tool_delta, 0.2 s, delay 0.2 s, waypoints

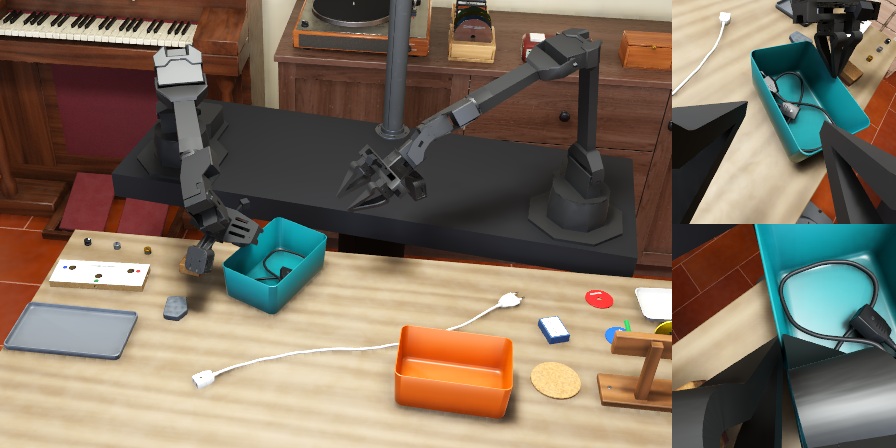R -160 1053 1400, 36 81 47, 85 -7 -52, 2. L 44 945 1394, -74 59 -33, -40 1 92, 50. Camera 1137, 1 58 81, 100 -2 0

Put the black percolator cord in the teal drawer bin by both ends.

R493500497507501487498 L500501500501499499500
